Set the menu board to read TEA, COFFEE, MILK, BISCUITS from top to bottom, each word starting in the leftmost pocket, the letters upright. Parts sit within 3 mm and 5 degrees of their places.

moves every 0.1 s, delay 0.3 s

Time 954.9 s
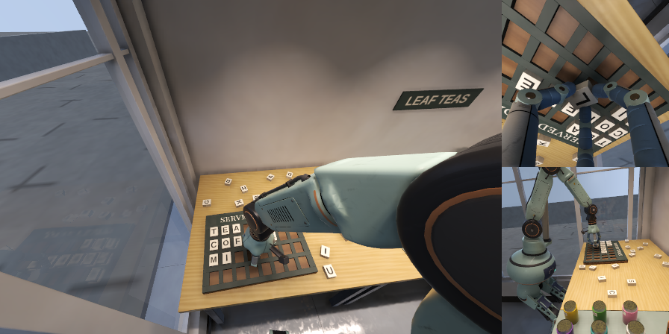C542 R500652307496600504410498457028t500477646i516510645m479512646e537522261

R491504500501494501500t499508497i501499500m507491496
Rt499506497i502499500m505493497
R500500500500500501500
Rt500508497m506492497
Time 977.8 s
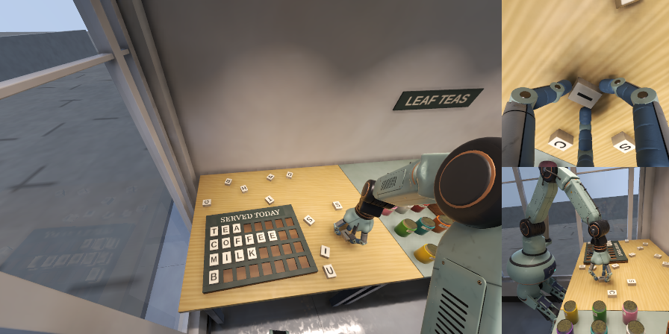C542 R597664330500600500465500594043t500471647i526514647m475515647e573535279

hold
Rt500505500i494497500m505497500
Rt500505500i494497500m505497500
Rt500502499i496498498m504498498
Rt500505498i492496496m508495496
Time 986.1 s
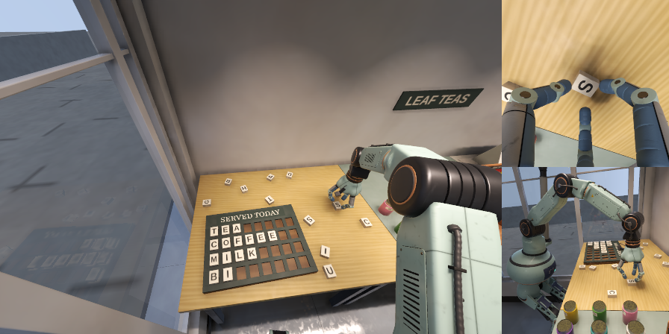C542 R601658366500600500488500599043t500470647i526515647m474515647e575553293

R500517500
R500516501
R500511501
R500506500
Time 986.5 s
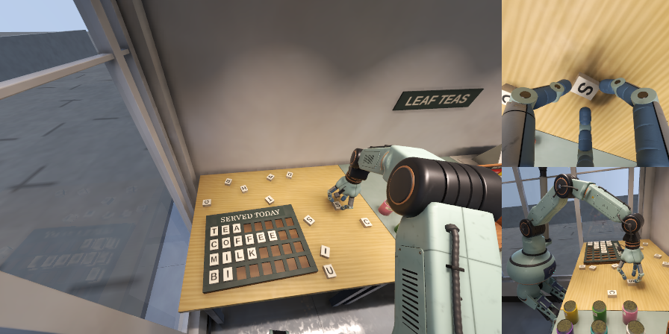C542 R601662366500600500488500599043t500470647i526515647m474515647e576555294

hold
hold
Rt500506500i495497500m504498500
hold
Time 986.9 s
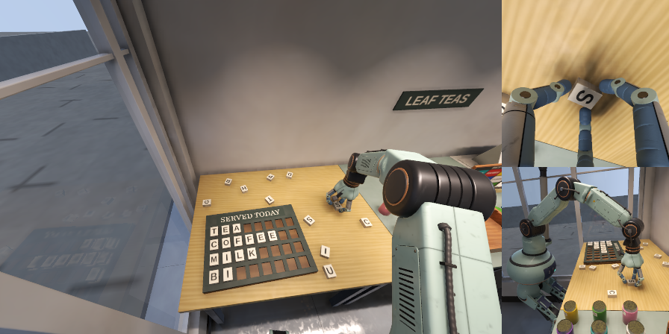C542 R601665366500600500488500599043t500470647i526515647m474515647e576557295

Rt500506500i495497500m504498500
Rt500506500i495497500m504498500
Rt500502499i498499499m502499499
Rt500504498i494497497m506497498
Rt500507497i490494495m510494496
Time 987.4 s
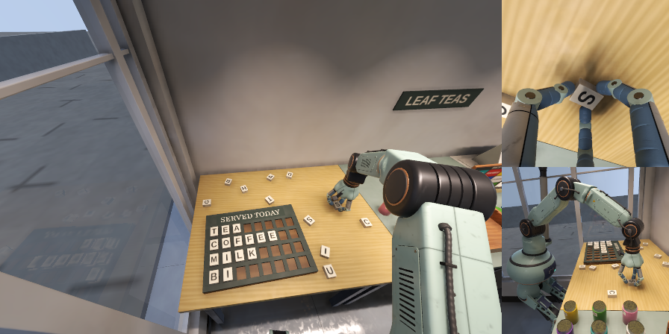C542 R601665366500600500488500599034t500476647i522512647m477513647e576557295

Rt500508497i488494495m512493495
R500498500t500508497
R500488500m511495495
R498478499
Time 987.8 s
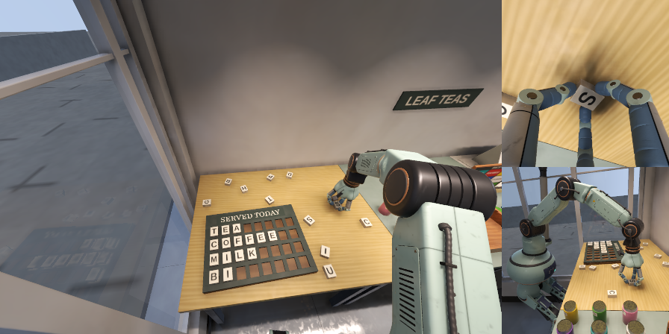C542 R601665366500600500488500599031t500478647i520511646m478512647e576557295

R490474493
R479475486
R464481476500499500500
R452488469
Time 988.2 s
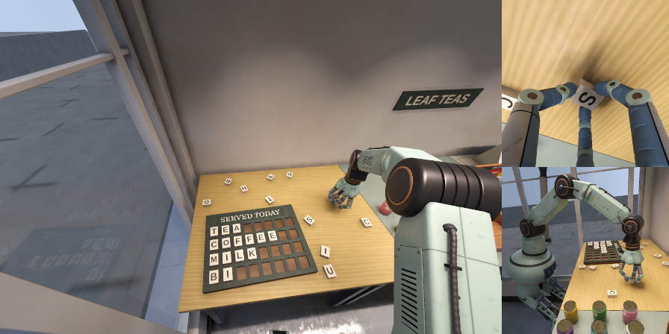C542 R601660366500600500488500599030t500478646i520511646m479512646e575554294

R448494466
R447498466
R447499466499499500500
R446499466
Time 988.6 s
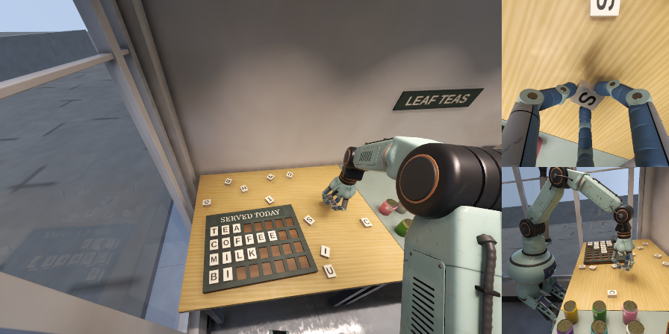C542 R583651354500600501487499599030t500478646i520511646m479512646e564537282

R447499466
R448500466
R447500466500499502500
R447500466
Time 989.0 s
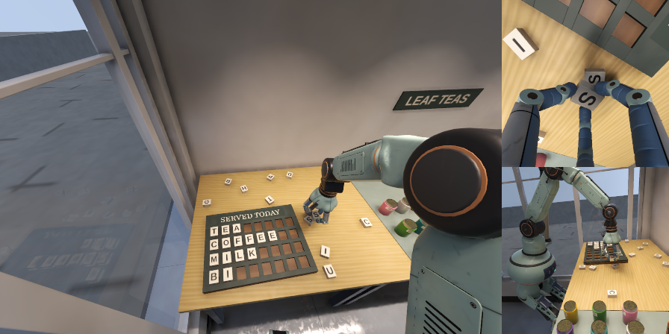C542 R560650339501600501486499599030t500478646i520511646m479512646e555528273

R446501466500499503500
R446502466501499503500
R447502466501500503500
R447501466501500503500
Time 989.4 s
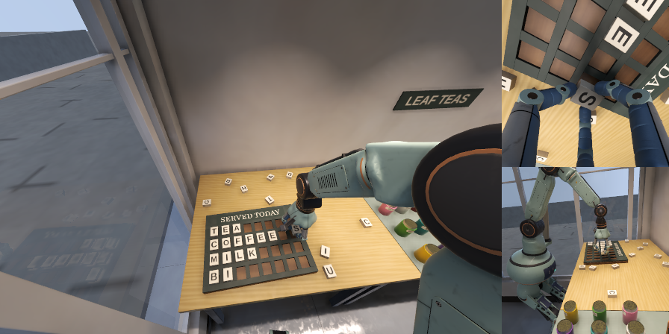C542 R537650323500600501485499599030t500478646i520511646m479512646e548522264

R446502466501499503500i488496495m511495495
R448503467
R454505471500500503500
R461507476501500503500
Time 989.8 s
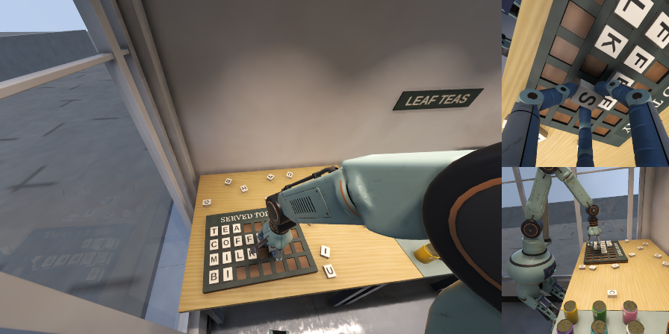C542 R513651308497600504484496599030t500479646i520511646m479512646e542520258

R473508483
R485508490
R493505496
hold
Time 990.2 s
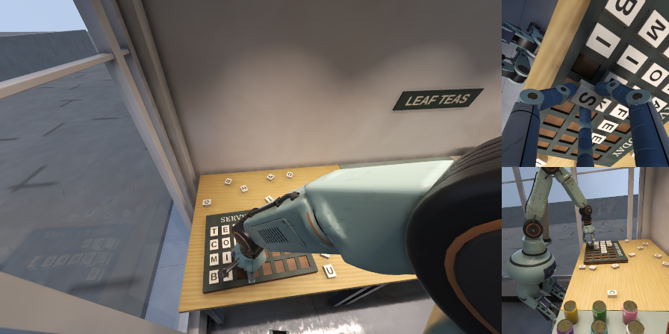C542 R496653297494600505484494599030t500479646i520512646m479512646e537520257

Rm512496495
hold
hold
R500505500499498500500
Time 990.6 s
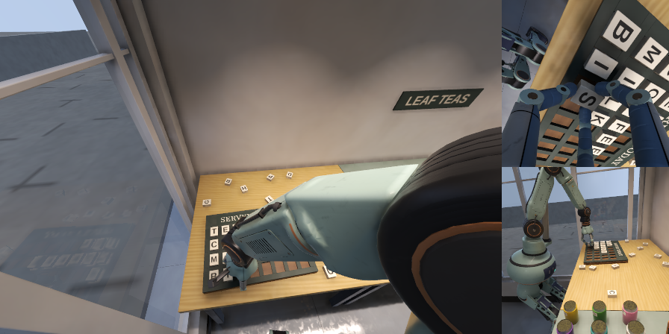C542 R492655294494600505484494598030t500479646i520512646m479512646e534521258

R499510499498497500500
R499510499
R500507499
R502504499
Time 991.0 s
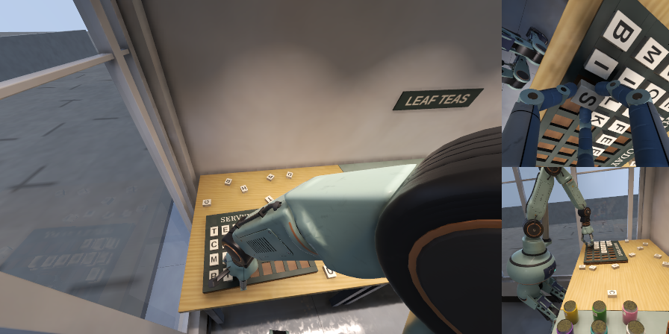C542 R492657294494600504482495598030t500479646i520512646m479512646e533522260

R502502499
R501502500
R500502500
hold
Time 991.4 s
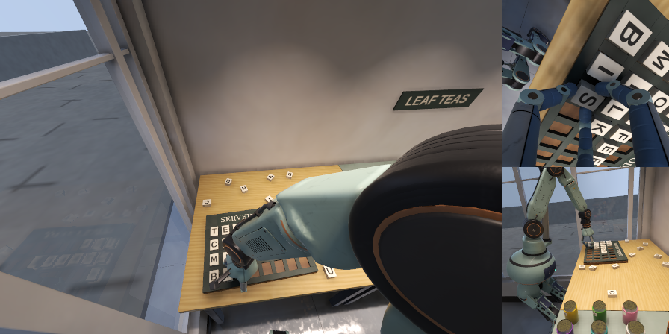C542 R492659294494600503481496598030t500479646i520512646m479513646e532523261

hold
R500501501500499500500t500504498i491496496m510496496
Rt500501499i497499499m503499499
Rt500499500i501500500m499500500
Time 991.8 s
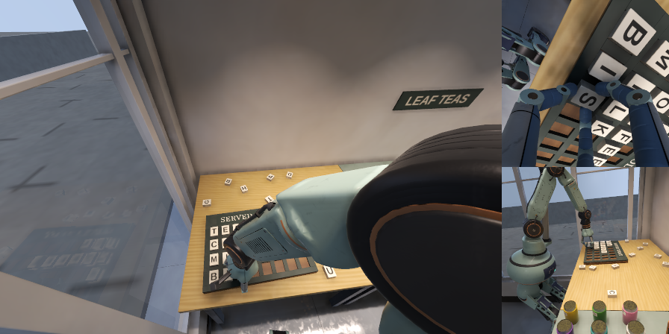C542 R492660293494600503481496598030t500480646i520512646m479513646e532523262

R500499500t500497500i502502500m497502500
R500494500t500495500i504503500m496503500
R502488500t500493500i505503500m495503500
R511486504500500499500t500495501i503501500m498501500
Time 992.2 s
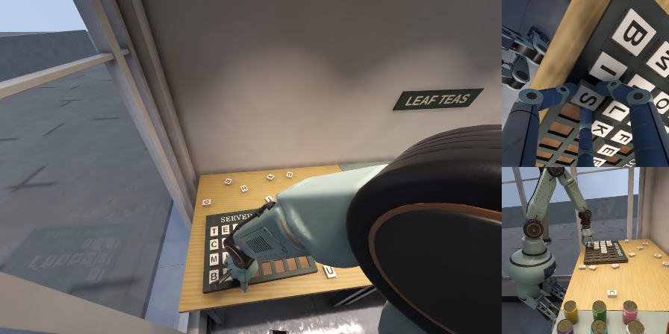C542 R492660294494600503481496598031t500479646i521512647m478513646e532523262

R523488509m500499500
R539491515499500498500
R552494520499501497500t500499500
R557496522499501497500
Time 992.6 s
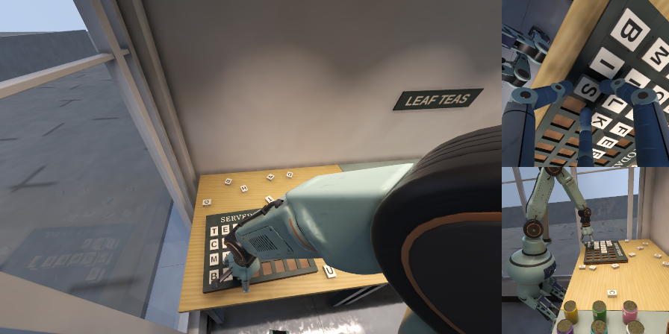C542 R496655295494600503480496598043t500471646i525515647m474516646e537520258

R557497521499501497500
R558499522499501497500
R558499522499501497500
R559499523
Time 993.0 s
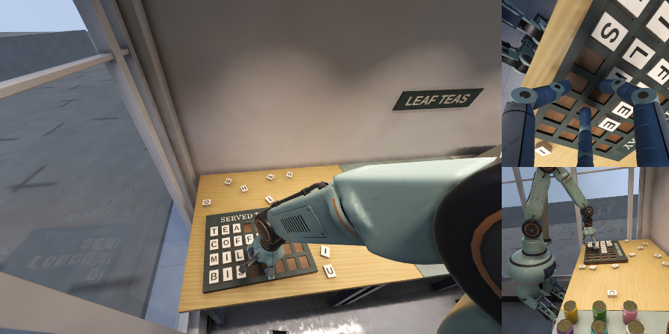C542 R515653302497600502481498598043t500470647i526515647m474515646e543519257

R558499522500501498500
R559500522
R559500523500501499500
R558500522500502499500
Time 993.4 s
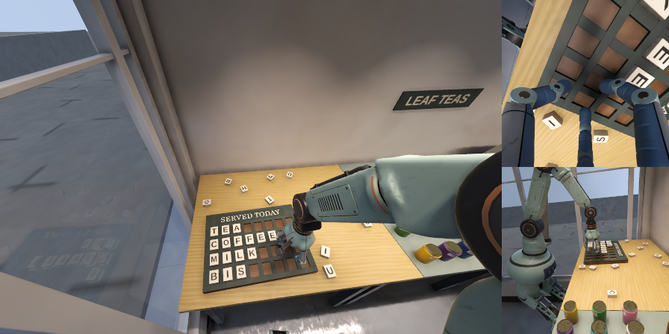C542 R543652313499600500483500598043t500470647i526515647m474515646e552520261

R558501522
R558501522
R558501522500501499500
R557501522
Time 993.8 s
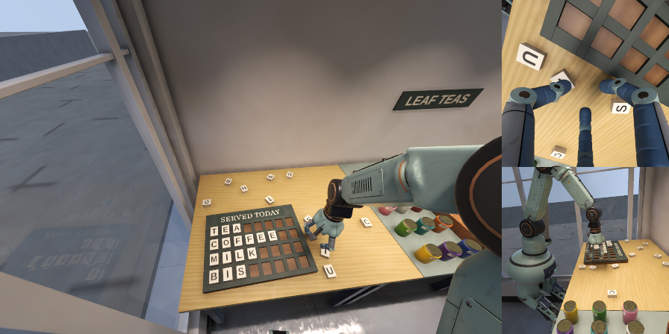C542 R569652323499600500485500599043t500470647i526515647m474515646e560524267

R558502522
R558502522501501499500
R556503521
R550506519500501499500
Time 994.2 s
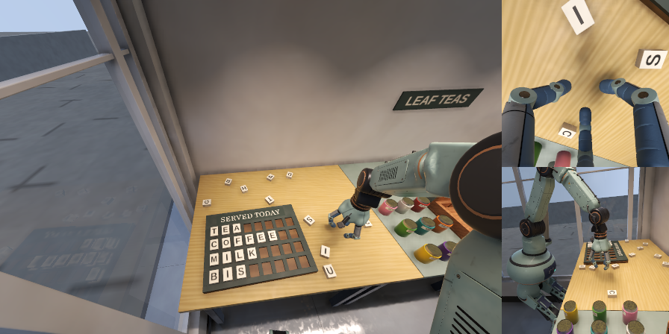C542 R594652333499600500486500599043t500470647i526515647m474515646e571531275

R543510516500501499500
R528512511
R517512507
R507507503
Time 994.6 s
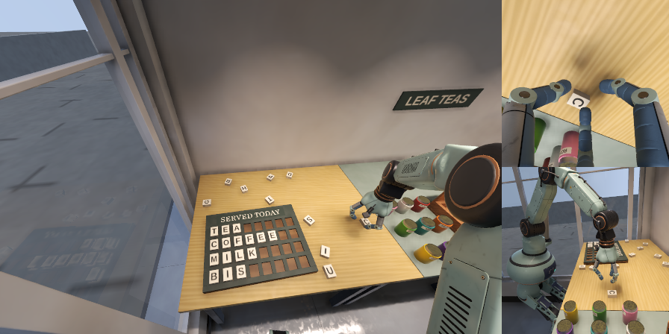C542 R617654341499600499487500599043t500470647i526515647m474515646e582542282

hold
hold
hold
hold
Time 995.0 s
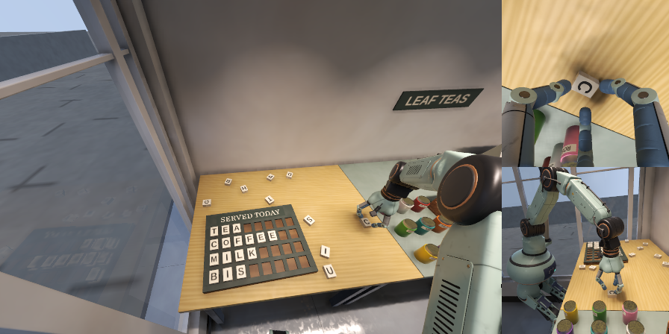C542 R624658344499600500488500599043t500470647i526515647m474515646e585546284

R500508500
R499516500
R499516500
R500511500
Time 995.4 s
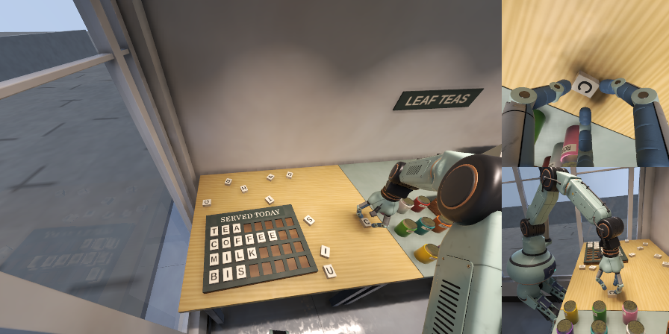C542 R624658344500600500488500599043t500470647i526515647m474515646e585546284

R500505500
R500501500
hold
hold
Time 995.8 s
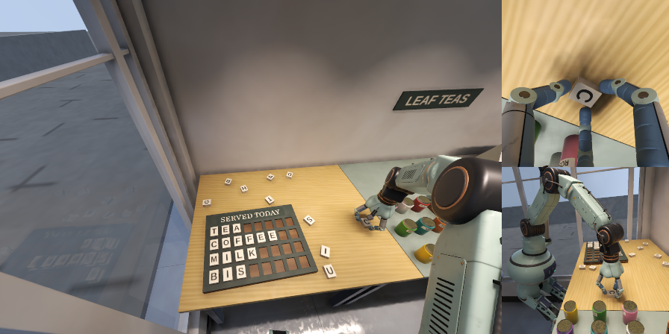C542 R623665344500600500488500599043t500470647i526515647m474515646e586549286

Rt500505500i496497500m503498500
hold
Rt500505500i496497500m503498500
Rt500505500i495498500m504498500
Rt500505500i495498500
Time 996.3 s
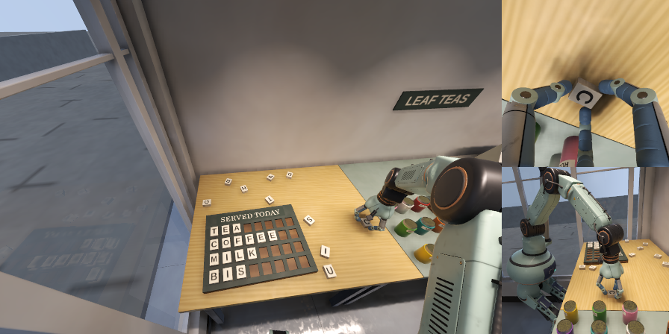C542 R623665344500600500488500599037t500474647i523513647m476513646e586549286

Rt500501499i497499499m502499499
Rt500504498i494496497m506497498
Rt500507497i490494495m510494496
R500494500t500508496i489494494m511494495
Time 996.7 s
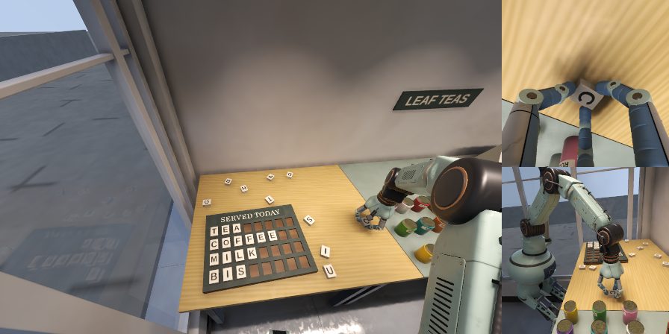C542 R623664344500600500488500599033t500477647i521512647m478513647e586548286

R500483500t500508497i489494495
R494475497
R483474493
R468479488
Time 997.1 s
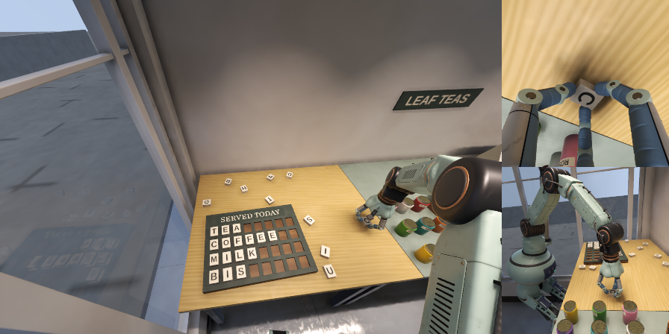C542 R623661344500600500488500599030t500478646i520511646m479512646e585547284

R453485482
R443491478500499500500
R442496478
R443498478
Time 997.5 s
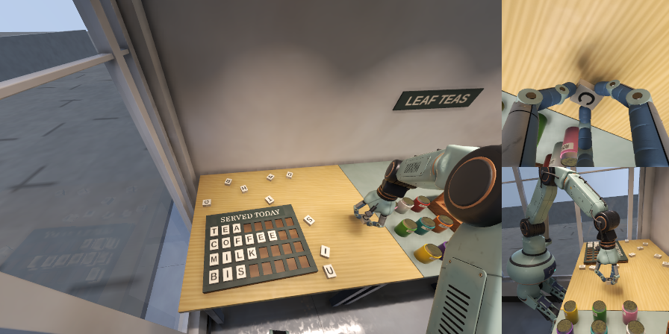C542 R610652339500600500488500599030t500478646i520511646m479512646e576536278

R443499478
R442500477499499501500
R442500477
R441500478
